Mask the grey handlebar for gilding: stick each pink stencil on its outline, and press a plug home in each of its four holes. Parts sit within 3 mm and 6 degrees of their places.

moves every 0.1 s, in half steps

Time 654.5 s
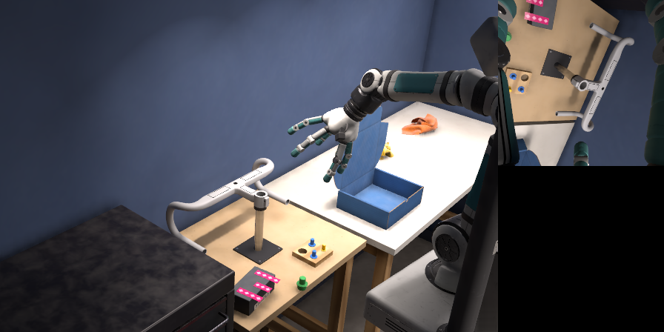C529 R550693623446583508471472591158t500410647i585472647m553573647r447573647l415472647e640620535

R502498500
R502496500
R502488500e500490500
R502478500e500476500
R502466500e500464500
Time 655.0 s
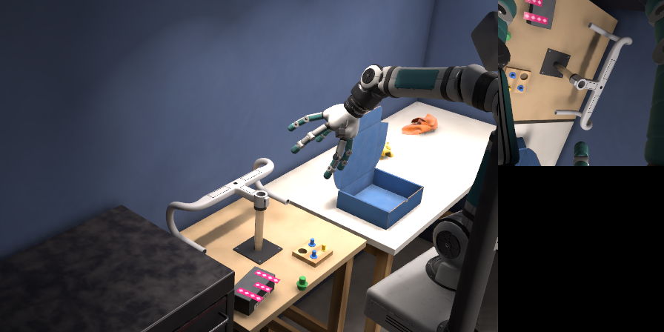C529 R550690623446583508471472591158t500410647i585472647m553573647r447573647l415472647e640618535

R502458500e500460500
R502450500e500458498
R504448501e500458498
R504450501e500458500
R502456500e500458500
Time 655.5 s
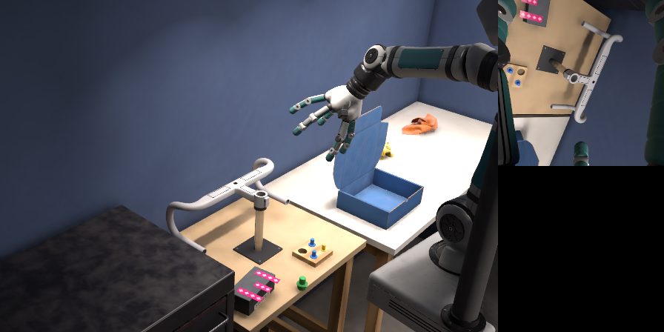C529 R551677623446583508471472591158t500410647i585472647m553573647r447573647l415472647e640606535

R502458500e500458500
R502458500e500458500
R502458500e500458500
R502458500e500458500
R502458500e500458500
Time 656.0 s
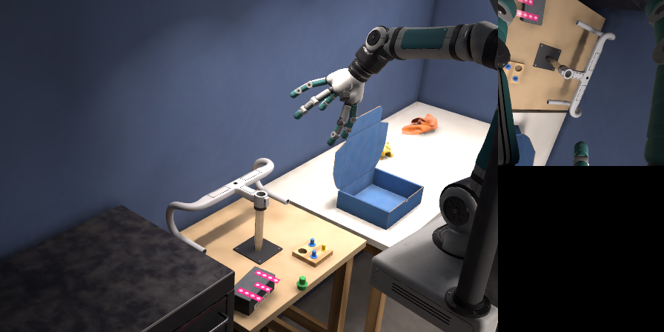C529 R550665623446584508471472591158t500410647i585472647m553573647r447573647l415472647e640595535

R501460502e500458500
R501458502e500458500
R504458501e500458500
R504458501e500458500
R502458500e500458500
